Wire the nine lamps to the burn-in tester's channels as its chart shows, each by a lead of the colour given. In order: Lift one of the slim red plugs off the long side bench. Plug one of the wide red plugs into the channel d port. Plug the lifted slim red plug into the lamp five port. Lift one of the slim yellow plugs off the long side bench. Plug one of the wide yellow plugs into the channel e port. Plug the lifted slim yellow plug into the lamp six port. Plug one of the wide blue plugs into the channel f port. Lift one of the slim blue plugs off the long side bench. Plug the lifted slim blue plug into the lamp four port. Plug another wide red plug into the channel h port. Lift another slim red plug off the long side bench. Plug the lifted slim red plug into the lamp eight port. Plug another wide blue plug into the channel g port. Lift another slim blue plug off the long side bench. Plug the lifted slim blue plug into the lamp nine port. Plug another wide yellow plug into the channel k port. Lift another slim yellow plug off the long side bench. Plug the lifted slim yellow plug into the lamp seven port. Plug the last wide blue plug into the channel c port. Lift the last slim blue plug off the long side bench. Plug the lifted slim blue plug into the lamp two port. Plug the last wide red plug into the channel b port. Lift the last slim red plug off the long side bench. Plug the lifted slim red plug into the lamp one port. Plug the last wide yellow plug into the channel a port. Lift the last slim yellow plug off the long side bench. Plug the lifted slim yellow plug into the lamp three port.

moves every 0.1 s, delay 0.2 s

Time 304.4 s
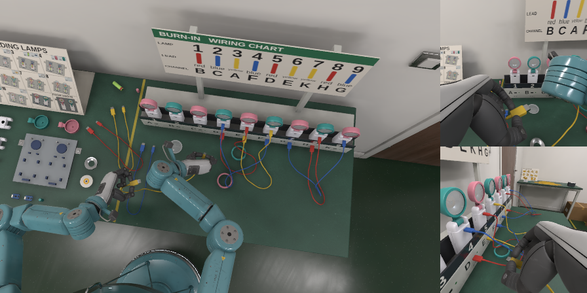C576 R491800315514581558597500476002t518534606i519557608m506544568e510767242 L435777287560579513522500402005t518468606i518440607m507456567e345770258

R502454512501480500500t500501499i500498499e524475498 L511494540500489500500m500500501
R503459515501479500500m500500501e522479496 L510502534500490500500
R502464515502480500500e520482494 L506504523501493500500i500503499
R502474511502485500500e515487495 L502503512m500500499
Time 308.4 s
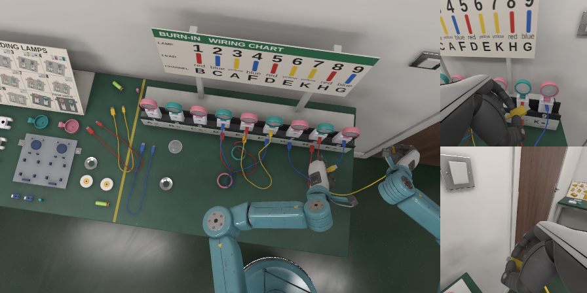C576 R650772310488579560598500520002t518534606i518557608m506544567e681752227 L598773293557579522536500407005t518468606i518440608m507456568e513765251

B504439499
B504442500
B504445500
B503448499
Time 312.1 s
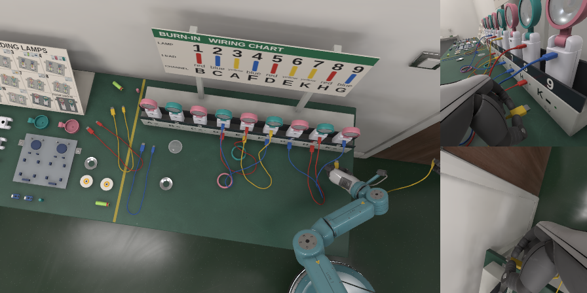C576 R682790304432510572531593517002t518534606i518557608m506544567e737792207 L614828306511584553597503475004t519468606i518440608m507456567e574785233

R472523498502503526500m500500497 Lm500499498
R472524498502503526500 L500500501t500498499i500504498
R473523499503502525500t500504498i500496498m500501498 Lm500500502
R476521499503502523500m500501498 Lm500501503
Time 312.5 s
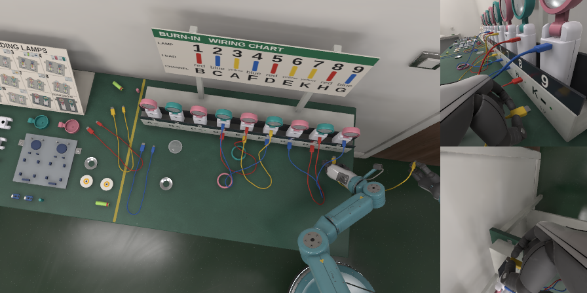C576 R669799303438477575489597521002t519534606i519557607m507544565e722805195 L614831311511584554597502477004t518467606i518441609m507455564e577785234

R482515499502502516500
R489509499501501510500e497501499
R495504500500500505500t500503499i500497498e502499501
Rt500502499i500498499m500499502e502500501
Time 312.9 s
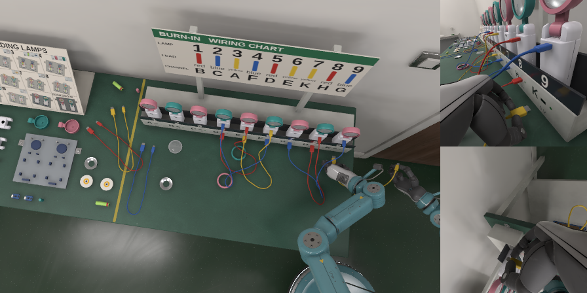C576 R660806303450457575463589525002t518534606i518557607m507545563e717807192 L614832311511584554597502477004t518467607i518441609m507456567e577785234

R500500500m500499503
Rm500499504
hold
R500500500
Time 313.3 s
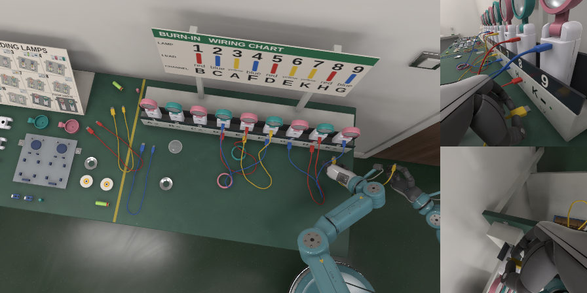C576 R659807303451456575460588525002t518534606i518557608m507544564e717807193 L614832311511584554597502477004t518467607i518441609m507456567e577785234

hold
L499500500
hold
hold
hold
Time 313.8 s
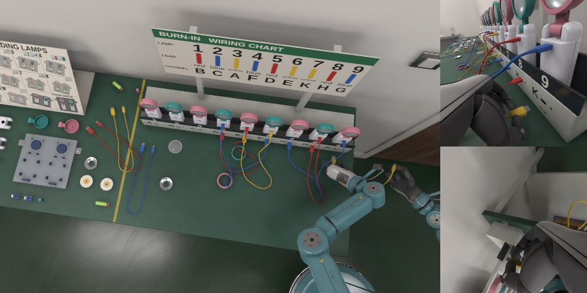C576 R659807303451456575460588525002t518534606i518557608m507544567e717807193 L614831311511584554597502477004t518467607i518441609m507456567e577785234

hold
L500500502t500495498i501506497m500500502
L501500504501500500500t501492496i502509495m499500500
L502500507502500499500t501490495i502511494m500499498
L503500510503500499500m500500497
L503499511503500499500m500500497
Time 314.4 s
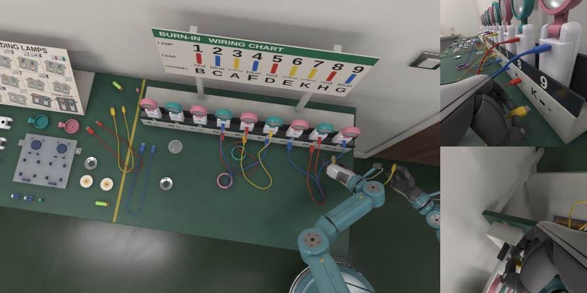C576 R659807303451456575460588525002t518534606i518557608m507544567e717807193 L614832312511583555597502477004t518467607i518441608m506456567e578785235

L503499511503500498500m500499498
L502499509
L501500505502499499500
L501500502
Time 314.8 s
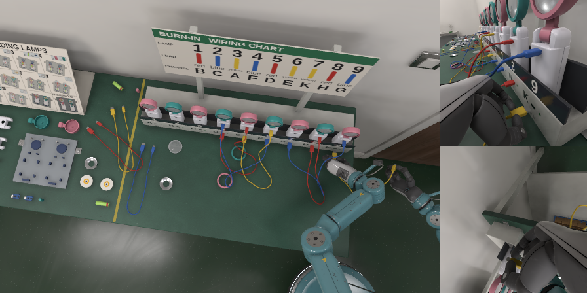C576 R659807303451456575460588525002t518534606i518557608m507544567e717807193 L615831317513580558597501477004t518467607i518441608m506455564e580785235

L500501501500500500500
hold
hold
L500500500499500501500
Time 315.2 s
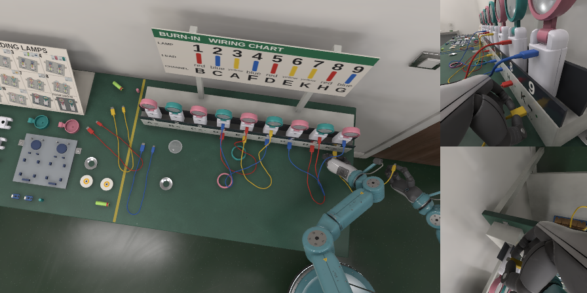C576 R659807303451456575460588525002t518534606i518557608m507544567e717807193 L615831318513580559597501478005t518467607i518441608m506455563e581785236

hold
L500500501499501501500
L500500502
L500500502
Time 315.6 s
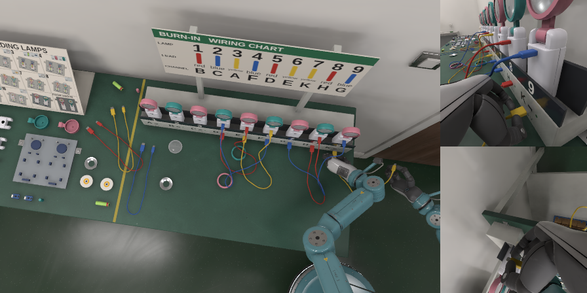C576 R659807303451456575460588525002t518534606i518557608m507544567e717807193 L615831318512581558597502477005t518467607i518441608m506455563e581785236

L501500502
L501500503
L500500504t501489495m500500499
L500499504t501487493i503513492
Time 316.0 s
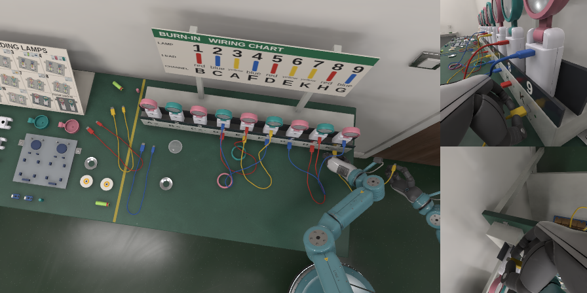C576 R659807303451456575460588525002t518534606i518557608m507544567e717807193 L615832318512581558597502477005t518467607i518441608m506455563e582785236

L501499504t501485492i503515491
Lt502483491i503517490
Lt503482490i501519488
Lt504480489i503521486
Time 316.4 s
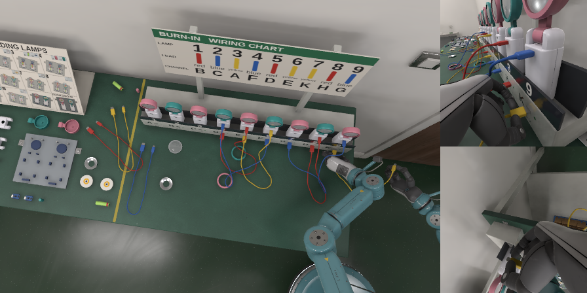C576 R659807303451456575460588525002t518534606i518557608m507544567e717807193 L615831319512581558597502477004t516467606i520441609m506455563e582784236

hold
L502500502500499499500t504480488
L503500503499495499500
L504500503498492498500
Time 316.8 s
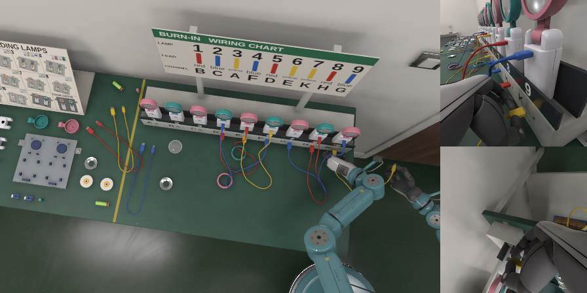C576 R659807303451456575460588525002t518534606i518557608m507544567e717807193 L615831319512581558598502478004t516467606i518440609m506455563e583784236

L504499504
L503499505
L503500505500500500500
hold
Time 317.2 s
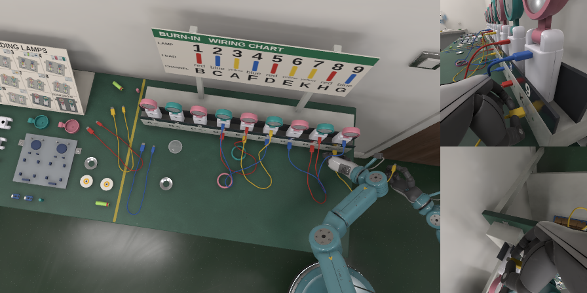C576 R659807303451456575460588525002t518534606i518557608m507544567e717807193 L616831319509582557599500485004t515466606i518440609m506455563e586784237

hold
hold
L503499505498499499500
L504498505496498499500
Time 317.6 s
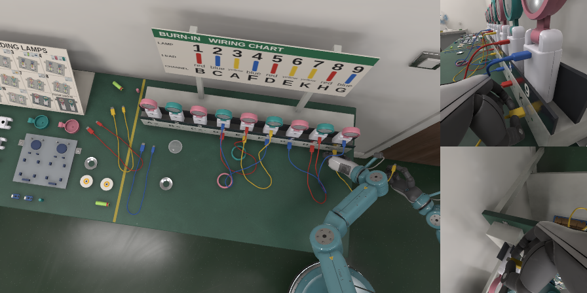C576 R659807303451456575460588525002t518534606i518557608m507544567e717807193 L616831320508582557599500486004t515466606i518440609m506455563e587784237

L504499506
hold
L503499507
L503499507
